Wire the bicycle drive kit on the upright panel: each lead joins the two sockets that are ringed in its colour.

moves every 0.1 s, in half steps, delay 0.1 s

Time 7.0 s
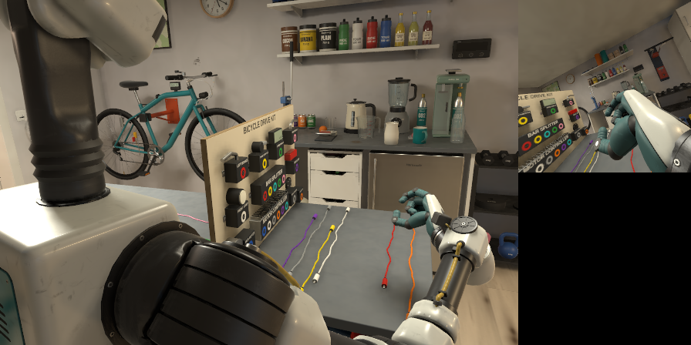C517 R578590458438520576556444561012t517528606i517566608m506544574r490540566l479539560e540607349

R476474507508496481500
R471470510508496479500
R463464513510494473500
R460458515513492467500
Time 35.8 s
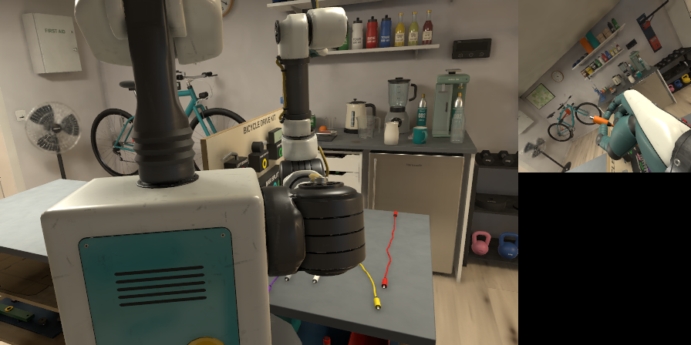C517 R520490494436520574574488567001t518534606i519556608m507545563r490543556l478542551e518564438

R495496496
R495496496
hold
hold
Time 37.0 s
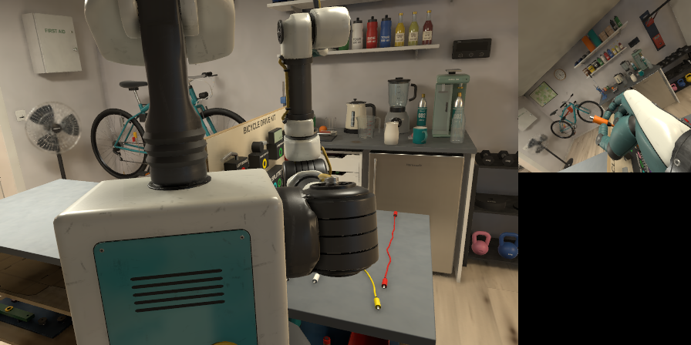C517 R520490492433520572571488569001t518534606i519556608m507545563r490543556l478542551e520564437

B484476524
B482474527
B481471530
B479468532
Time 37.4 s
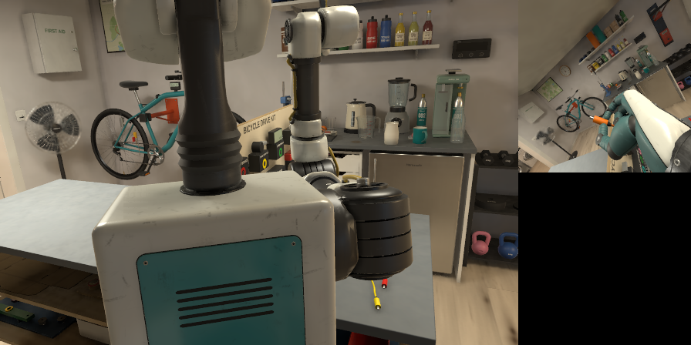C517 R520490489428520567566488574001t518534606i519556608m507545563r490543556l478542551e524564434

B478466534
B476464537
B475462539
B474460541
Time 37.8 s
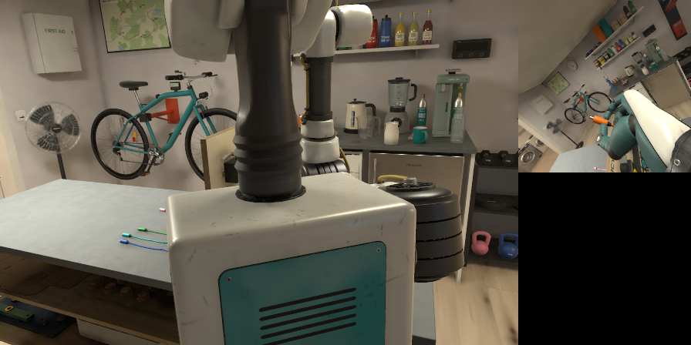C517 R520490485422520560558488580001t518534606i519556608m507545563r490543556l478542551e529564431

B473458542
B472457543
B471455545
B471454546
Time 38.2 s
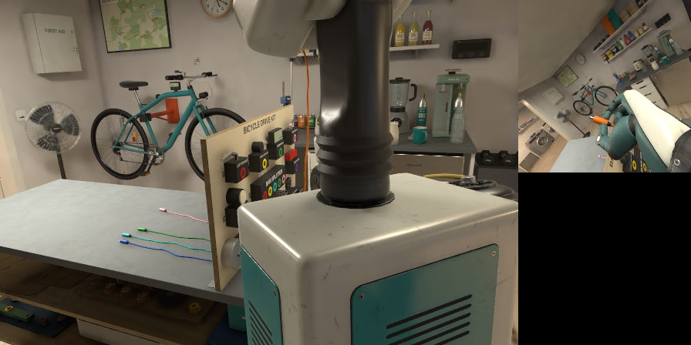C517 R521490481415520550548488587001t518534606i519556608m507545563r490543556l478542551e537564428

B471454547
B470454547
B470454547
B470453547
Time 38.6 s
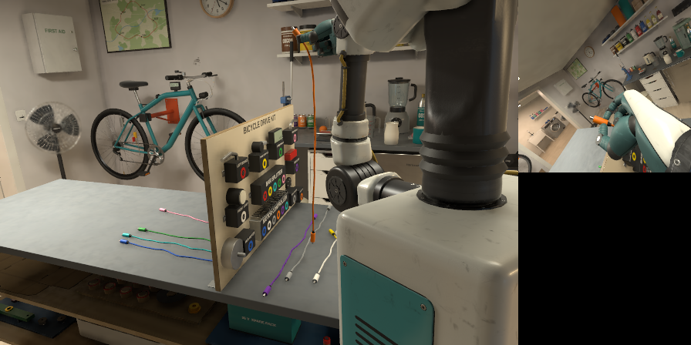C517 R522491476410520538536488592001t518534606i519556608m507545563r490543556l478542551e545564425

B471454546
B471455545
B471455545
B472456543
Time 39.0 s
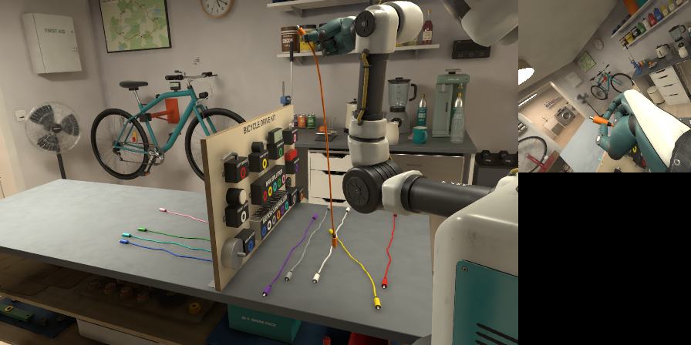C517 R525490471405520526524488596001t518534606i519556608m507545563r490543556l478542551e554564424

B473458542
B474460540
B475462539
B476464537
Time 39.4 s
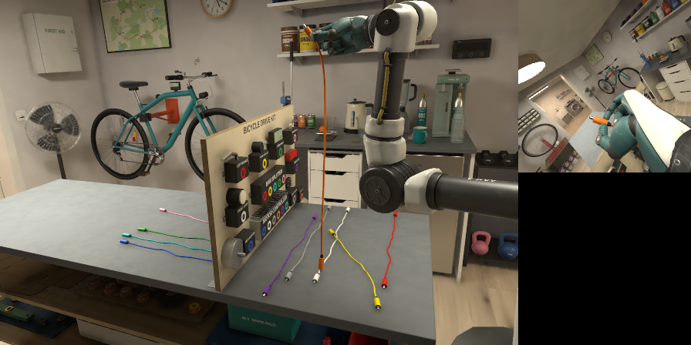C517 R528490467403520514512488599001t518534606i519556608m507545563r490543556l478542551e562564424

B478466535
B479469532
B481471530
B483474527
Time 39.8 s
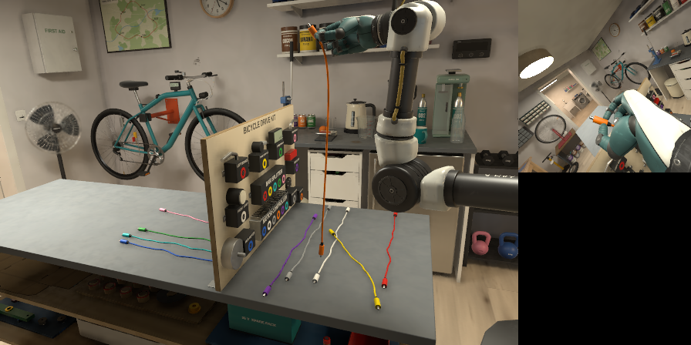C517 R530490464402520505502488599001t518534606i519556608m507545563r490543556l478542551e568564424

B485476524
B486480520
B488483517
B490486514
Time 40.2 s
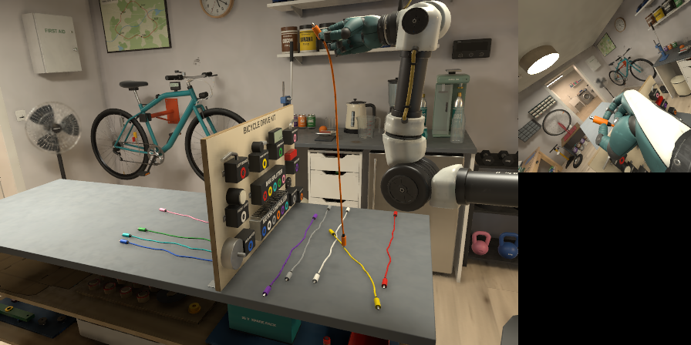C517 R532491463402520498496488599001t518534606i519556608m507545563r490543556l478542551e573564425

B493489511
B495493507
B497496504
B499498503
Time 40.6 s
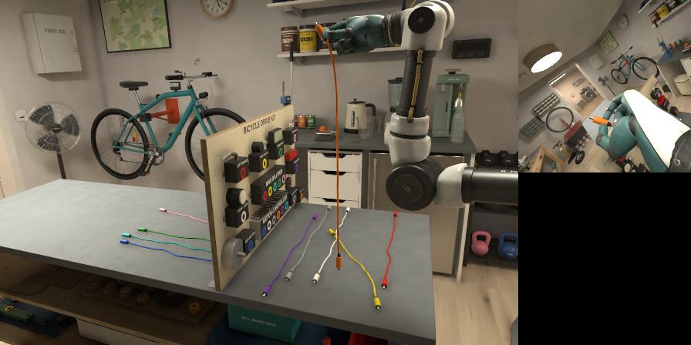C517 R533490462402520496493488599001t518534606i519556608m507545563r490543556l478542551e575564426

B499497504
B497493507
B495488511
B494484514
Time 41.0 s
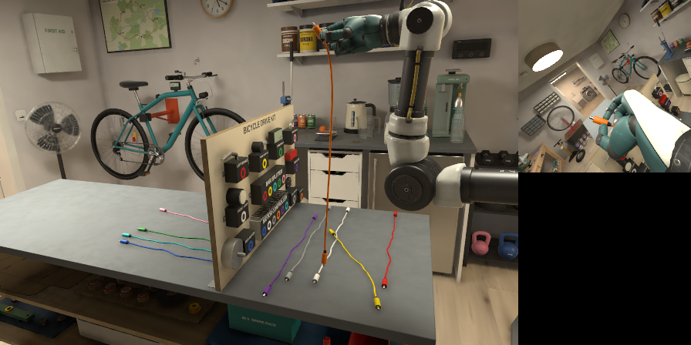C517 R532490461402520494491488599001t518534606i519556608m507545563r490543556l478542551e576564426

B493480518
B491476522
B490472526
B488469529
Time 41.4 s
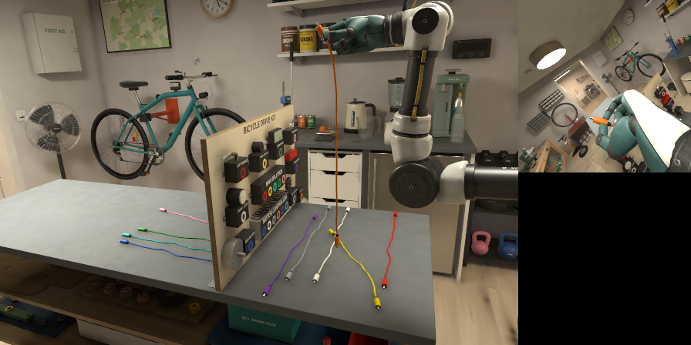C517 R533490462403520489486488598001t518534606i519556608m507545563r490543556l478542551e578564429

B487466532
B486463534
B486460537
B485457540
